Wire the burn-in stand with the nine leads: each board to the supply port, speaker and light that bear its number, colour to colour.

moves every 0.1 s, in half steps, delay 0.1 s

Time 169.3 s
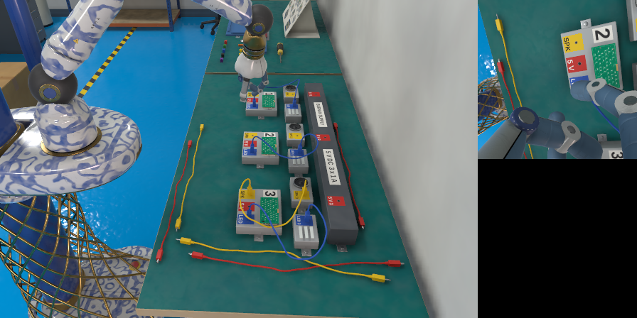C537 R504634515486595529567531433033t500528602i520512646m480511646e438544484

R508484503
hold
hold
hold
hold
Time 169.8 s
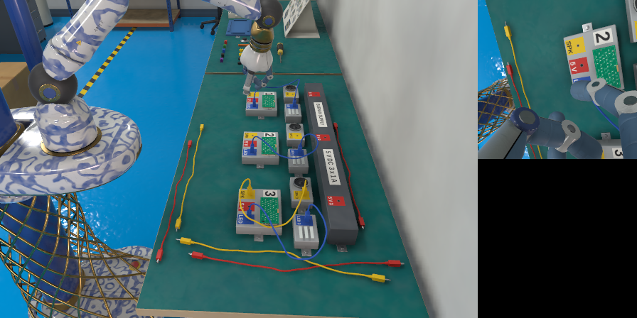C537 R506630516484594530565533432033t500528602i520512646m480511646e440546484

B503501500
B508504500
B514507500
B520509500
B525511500
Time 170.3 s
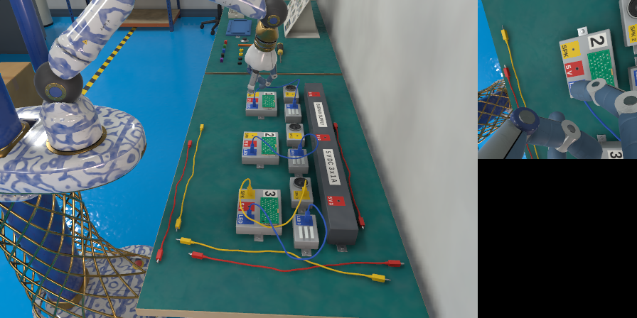C537 R511630518484594530565533432033t500528602i520512646m480511646e446546486

B530514500
B534516500
B537517501
B539518501
B541519500
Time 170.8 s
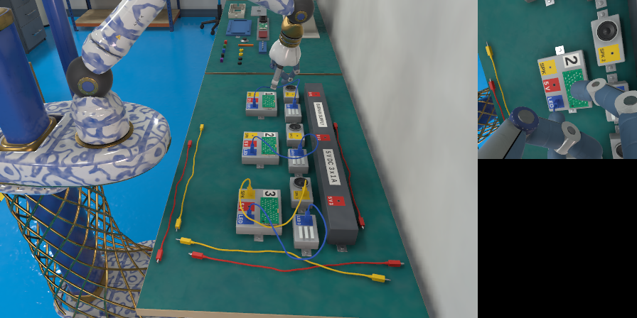C537 R531630526484594530565533432033t500528602i520512646m480511646e465546494

B543520500
B543520500
B542520500
B541519500
B539518501
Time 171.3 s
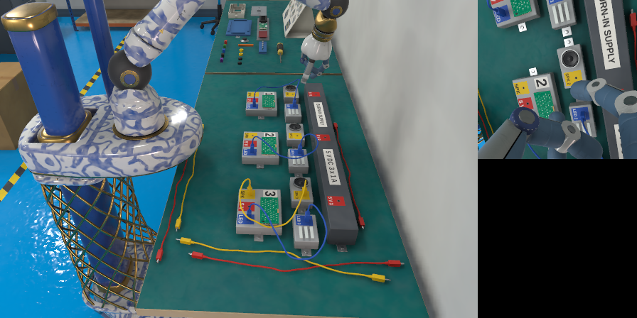C537 R555630535484594530565533432033t500528602i520512646m480511646e489546504

B536517501
R497498499 B532515500
B527513500
R499498498 B522510500
B518508500
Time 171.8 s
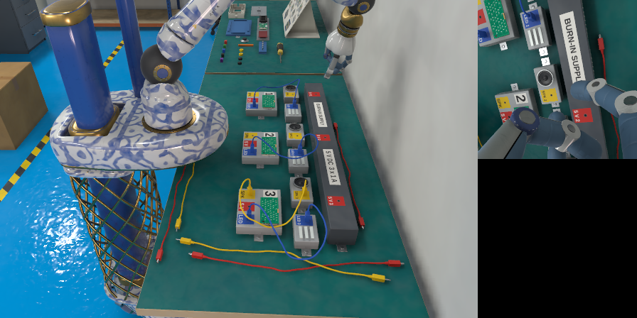C537 R571630542483594530565533432033t500528602i520512646m480511646e504546510

B512506500
B506503500
hold
hold
hold
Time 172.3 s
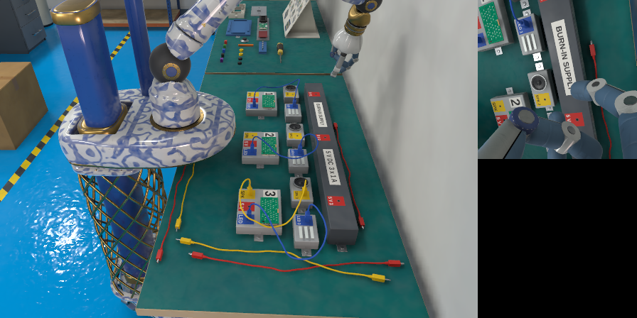C537 R575630543484594530565533432033t500528602i520512646m480511646e509546512

hold
R503510501
R507526501
R515550504
R520570506
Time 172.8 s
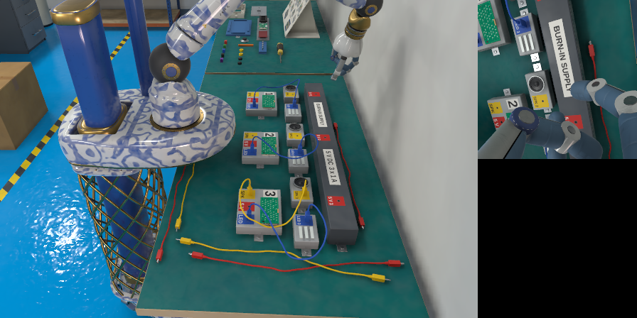C537 R577636544483594530565534432033t500528602i520512646m480511646e512549512

R526588508
R528600509
R530606508
R528604507
R518594505502500499500
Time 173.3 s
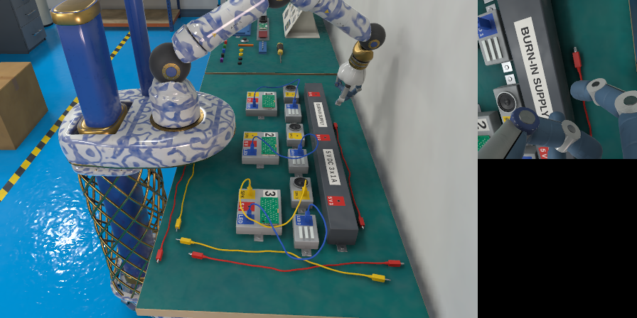C537 R584660546483594530565534432033t500528602i520512646m480511646e522562514

R508582503
R503558501
R500536500
R500516500
hold
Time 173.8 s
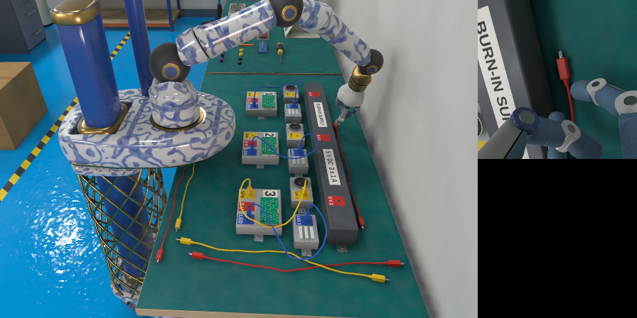C537 R585677547483593531565534432033t500528602i520512646m480511646e528575515

hold
hold
R498508510
R496516520499502498500
R498520523499504498500
R498518519
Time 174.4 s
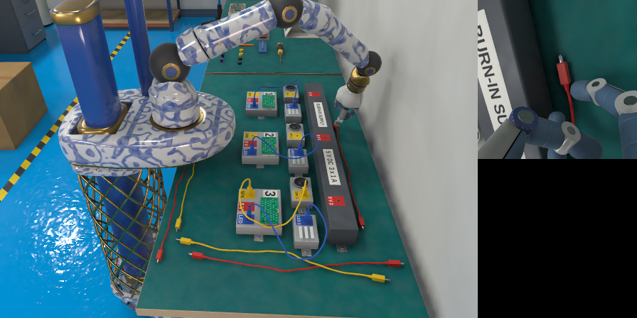C537 R585679549484594531565534431033t500528602i520512646m480511646e529576517

R497522517
R496526515
R499526507
R503520501500502500500
R508512498501510502500
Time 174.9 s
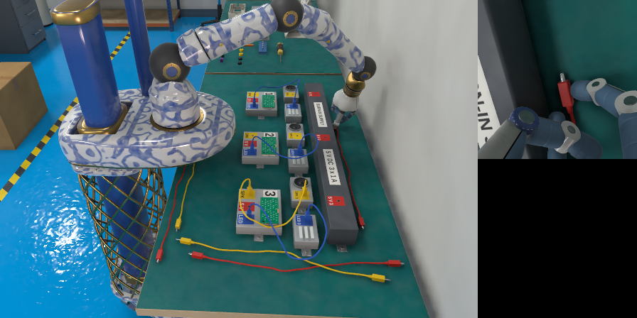C537 R584686553484594531564534431033t500528602i520512646m480511646e530581518

R513504500502520504500
R518500500503528505500
R522500500505532506500m501501501
R522500500505530506500
R518498500504524505500m502501501
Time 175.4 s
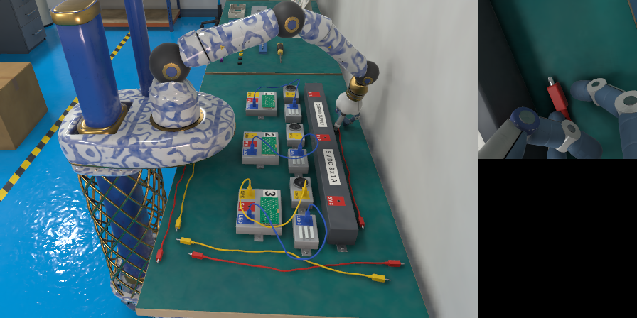C537 R589687553487592537545539420034t500528602i520512646m479511647e531584517

R507488501503514501500m503501500
R501478497
R498470486502500499500m501500499
R496470473505500497500m499499499
R495476465508500498500
